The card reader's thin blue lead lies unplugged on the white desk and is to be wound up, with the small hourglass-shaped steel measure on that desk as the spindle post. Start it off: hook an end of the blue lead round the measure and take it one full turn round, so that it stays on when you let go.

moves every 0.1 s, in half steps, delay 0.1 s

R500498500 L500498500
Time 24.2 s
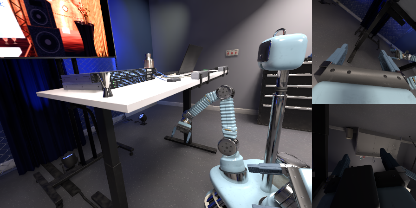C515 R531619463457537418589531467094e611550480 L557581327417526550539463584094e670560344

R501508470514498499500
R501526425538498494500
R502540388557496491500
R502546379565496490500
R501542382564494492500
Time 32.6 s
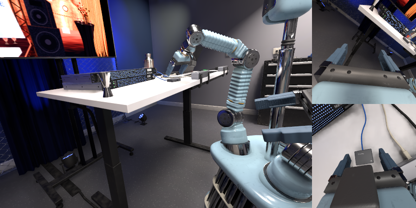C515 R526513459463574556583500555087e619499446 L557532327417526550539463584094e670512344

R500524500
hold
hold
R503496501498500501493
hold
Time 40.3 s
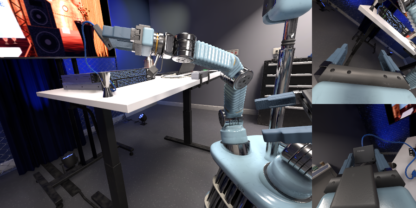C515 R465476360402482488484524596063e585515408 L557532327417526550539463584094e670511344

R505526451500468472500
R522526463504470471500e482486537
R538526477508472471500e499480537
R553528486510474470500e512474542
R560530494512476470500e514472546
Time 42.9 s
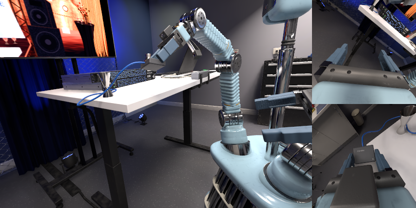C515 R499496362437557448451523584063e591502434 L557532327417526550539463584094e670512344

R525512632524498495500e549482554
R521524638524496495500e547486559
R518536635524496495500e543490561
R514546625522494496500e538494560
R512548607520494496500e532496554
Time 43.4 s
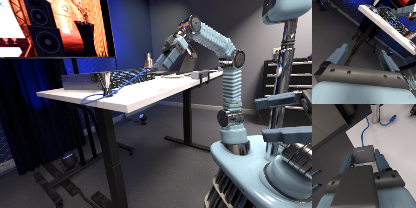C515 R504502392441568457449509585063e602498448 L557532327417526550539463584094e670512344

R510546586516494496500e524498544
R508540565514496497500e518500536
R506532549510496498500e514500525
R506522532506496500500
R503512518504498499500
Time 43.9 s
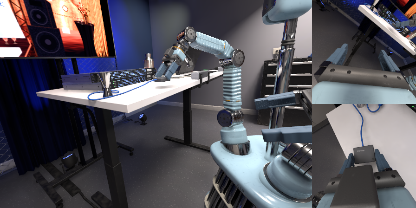C515 R506512410444574462445501583063e608498459 L557532327417526550539463584094e670511344

R503504507
hold
hold
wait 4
R500498500
hold
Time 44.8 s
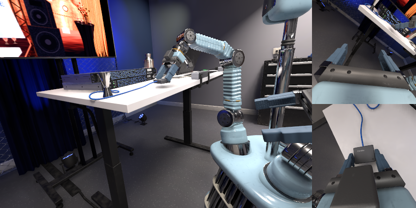C515 R506514411445575463444500583063e609498460 L557532327417526550539463584094e670511344

hold
hold
R503506501
R503514501
R501520502501500502500
R501518502501500502524
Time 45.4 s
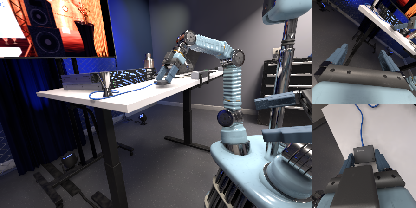C515 R506516411445574463444500583063e609498460 L557532327417526550539463584094e670511344

R503510501
hold
R501498502
hold
hold
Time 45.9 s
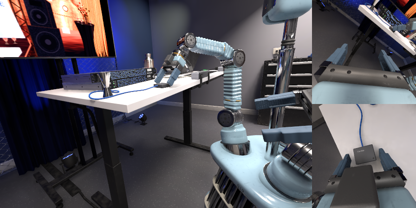C515 R506518411444574463444499583087e610498461 L557532327417526550539463584094e670511344

hold
R496470500498502501500
R485446495498502501493
R463442487497506503500
R440460478498508505493
R419478469497510508500
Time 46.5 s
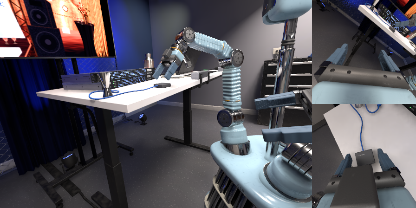C515 R503511410443574463446500584080e606498458 L557532327417526550539463585094e670511344

R407488465495512508493
R405496464495512508500
R407500465495512508493
R412504468495512508500
R414506471495512508493
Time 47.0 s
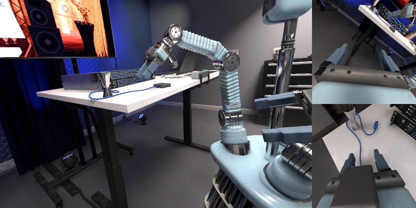C515 R482509401436569467454500589059e590501440 L557532327417526549539463585094e670512344

R416506472495510508500
R423506472497510508493
R450502481
R480498493498502505493
R499494503
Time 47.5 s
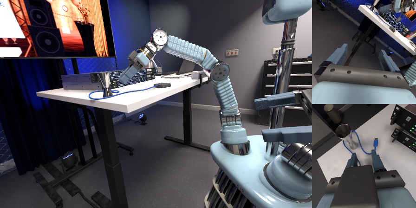C515 R463511394430566471461500592045e573510429 L557532327417526550539463584094e670512344

R503496503499500503493
hold
hold
R487510499
R474522495
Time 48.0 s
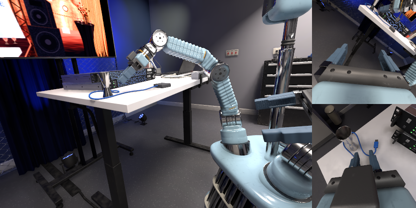C515 R463511394429564470461500592031e574509429 L557532327417526550539463584094e670512344

R467530493
R476526494500500500497
R484522498
R493518498
R498510501
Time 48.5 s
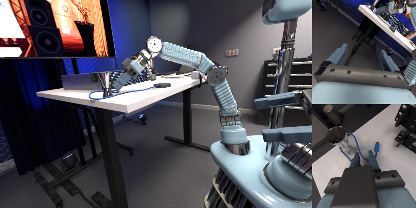C515 R457517392429564470461500592028e569512427 L557532327417526550539463584094e670512344

hold
hold
R503498501500500500493
hold
hold
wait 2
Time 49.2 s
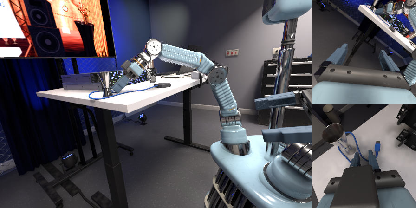C515 R457519392429564470461500592028e570512427 L557532327417526550539463584094e670512344

R501496502
R501496502500500500493
hold
R501496502500500500495
hold
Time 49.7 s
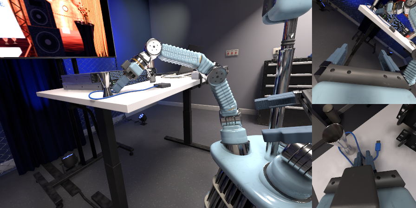C515 R456519392429564470461500592008e570512427 L557532327417526550539463584094e670512344

R503496501500500500497
R503498503
hold
hold
R501496502500500500497
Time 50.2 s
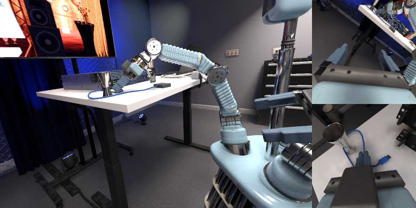C515 R457519392430564470461500592004e570512427 L557532327417526550539463584094e670512344

hold
hold
R503498501500500500504
R506488500498498501500
R516470496494496502500
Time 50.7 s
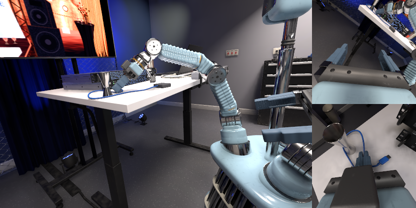C515 R457519392430565470461500592004e570512427 L557532327417526550539463584094e670512344

R531458492488492502500
R544460487482488503500
R547470484477490502500
R544478481476500499500
R533486479477512496500
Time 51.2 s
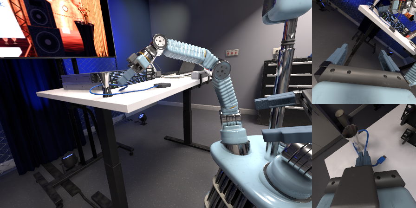C515 R465512389431559458455510589004e576507431 L557532327417526550539463584094e670512344

R521492481480522493500
R512496480481528490500
R510498481481530490500
R510498481480532493500
R510500481481532495500
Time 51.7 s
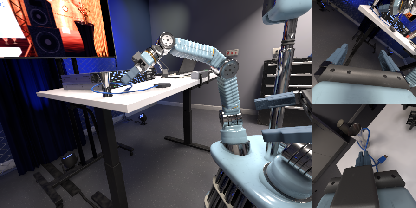C515 R469511384427557462474528592004e583506427 L557532327417526550539463584094e670511344

R507502480483532496500
R505506479487534499500
R503506480490536502500e514524443
R503508480493538503500e514528441
R503508480491538504500e508534439
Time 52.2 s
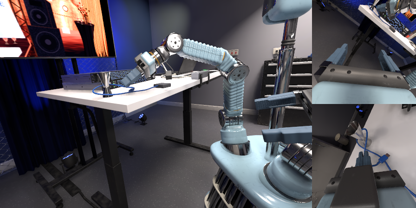C515 R470513379419554478501540592004e588510416 L557532327417526550539463584094e670512344

R503510480491538504500e504540434
R503508480491536505500e497546437
R504508481491536505500
R505508479491536504500
R503508480491538504500
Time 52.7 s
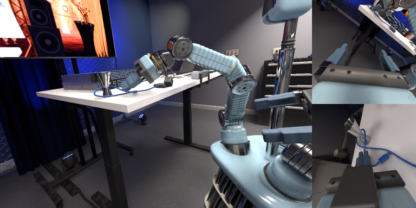C515 R470516373414550500527547584004e588519401 L557532327417526550539463584094e670511344

R502508484494530502500
R503504492496516501500
hold
hold
R501498502500500500500
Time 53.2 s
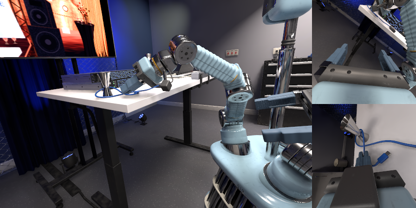C515 R471517370414550512540550577004e583527395 L557532327417526550539463584094e670512344

R501498504502498499500
R503496507509490496500
R505494513519478493500
R506494515526472490500
R508496514526472490500
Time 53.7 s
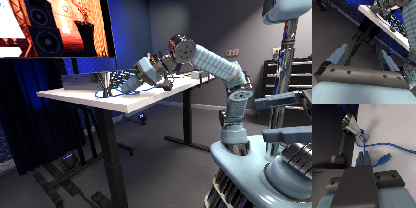C515 R471517372415551509534543584004e584525396 L557532327417526550539463584094e670512344

R506496510517482493500
hold
hold
hold
hold
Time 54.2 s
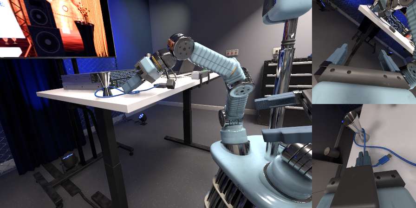C515 R472517373416554505526533591004e586522399 L557532327417526550539463584094e670511344

hold
hold
R501496504
hold
hold
hold
R501498504500500500517
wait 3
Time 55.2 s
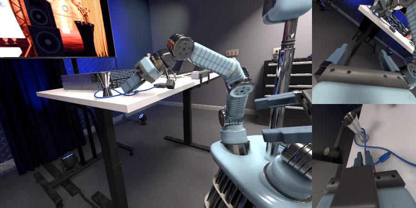C515 R472517373416554505527533591020e586522399 L557532327417526550539463584094e670512344

R507486502
R514470503
R524456506502496499500
R530456512503492497500
R537458518507488495513
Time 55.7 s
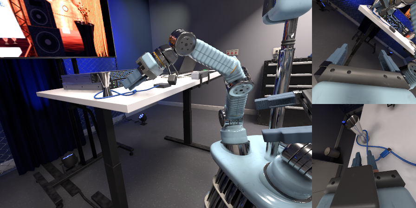C515 R474513373416554505526532591021e585520401 L557532327417526550539463584094e670511344

R544464524510482494500
R548470529515478490523
R552474534517474489500
R552474535517472489510
R554474535517472489500
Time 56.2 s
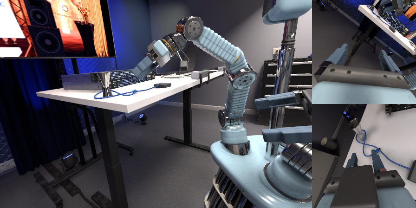C515 R484505379420559498513522597045e592513408 L557532327417526550539463584094e670511344

R552474535518472486511
R552474535518472486500
R544478530513478490500
R526486518507488495500
hold
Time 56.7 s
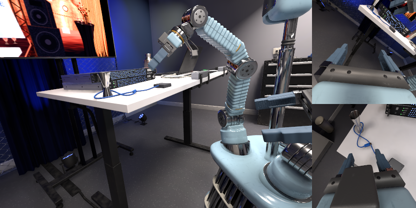C515 R496500387427568489491508599066e599506419 L557532327417526550539463584094e670511344

hold
hold
hold
hold
hold
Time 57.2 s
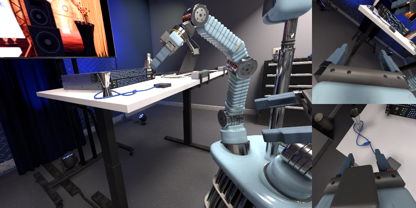C515 R497499387428568488490507599066e599505420 L557532327417526550539463584094e670511344

hold
hold
hold
hold
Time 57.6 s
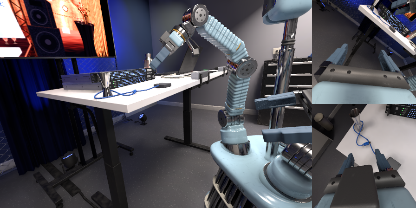C515 R497499387428568488490507599066e599505420 L557532327417526550539463584094e670511344

hold
hold
hold
hold
hold
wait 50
done
